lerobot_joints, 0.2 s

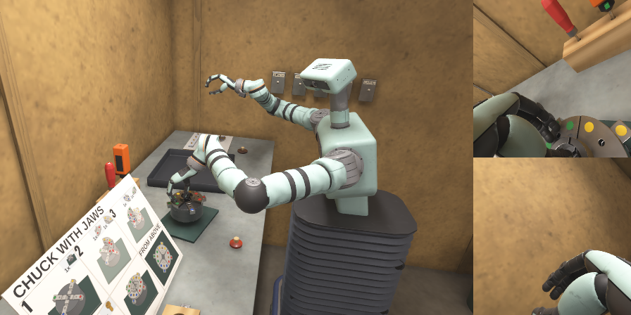R joints 80 65 -31 124 46 -99 106, 607 -196 385, 83 6 -56, 56 -20 80, 20, tips 13 23 104, 18 56 105, 3 56 105. L joints 83 59 -58 102 91 -122 134, 605 235 107, 1 2 -100, -80 -60 -2, 22, tips 13 -23 105, 17 -60 105, 3 -55 105. Torso joints 159. Base. Camera 308 1112 678, 11 -90 -41, -99 -15 6
{"right_j1.pos": 80.1, "right_j2.pos": 64.9, "right_j3.pos": -31.5, "right_j4.pos": 123.5, "right_j5.pos": 46.1, "right_j6.pos": -98.7, "right_j7.pos": 106.0, "right_grip.pos": 25, "right_thumb_x.pos": 12.5, "right_thumb_y.pos": 22.9, "right_thumb_z.pos": 104.5, "right_index_x.pos": 17.7, "right_index_y.pos": 55.7, "right_index_z.pos": 105.0, "right_middle_x.pos": 3.1, "right_middle_y.pos": 56.1, "right_middle_z.pos": 104.9, "left_j1.pos": 82.9, "left_j2.pos": 59.4, "left_j3.pos": -58.4, "left_j4.pos": 102.1, "left_j5.pos": 91.4, "left_j6.pos": -122.4, "left_j7.pos": 133.6, "left_grip.pos": 27, "left_thumb_x.pos": 12.9, "left_thumb_y.pos": -22.9, "left_thumb_z.pos": 105.0, "left_index_x.pos": 17.4, "left_index_y.pos": -59.9, "left_index_z.pos": 105.0, "left_middle_x.pos": 3.0, "left_middle_y.pos": -55.4, "left_middle_z.pos": 105.0, "t1.pos": 159.3, "forward.pos": 0.0, "left.pos": 0.0, "turn_left.pos": 0.0}

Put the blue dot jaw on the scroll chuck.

{"right_j1.pos": 80.1, "right_j2.pos": 64.9, "right_j3.pos": -31.5, "right_j4.pos": 123.6, "right_j5.pos": 46.2, "right_j6.pos": -98.7, "right_j7.pos": 106.0, "right_grip.pos": 26, "right_thumb_x.pos": 12.6, "right_thumb_y.pos": 22.6, "right_thumb_z.pos": 104.3, "right_index_x.pos": 17.7, "right_index_y.pos": 55.7, "right_index_z.pos": 105.0, "right_middle_x.pos": 3.1, "right_middle_y.pos": 56.6, "right_middle_z.pos": 104.9, "left_j1.pos": 84.4, "left_j2.pos": 59.8, "left_j3.pos": -58.3, "left_j4.pos": 101.9, "left_j5.pos": 93.4, "left_j6.pos": -123.6, "left_j7.pos": 133.8, "left_grip.pos": 25, "left_thumb_x.pos": 12.9, "left_thumb_y.pos": -23.3, "left_thumb_z.pos": 105.0, "left_index_x.pos": 17.2, "left_index_y.pos": -55.6, "left_index_z.pos": 104.9, "left_middle_x.pos": 3.0, "left_middle_y.pos": -55.4, "left_middle_z.pos": 105.0, "t1.pos": 159.3, "forward.pos": 0.0, "left.pos": 0.1, "turn_left.pos": 0.0}
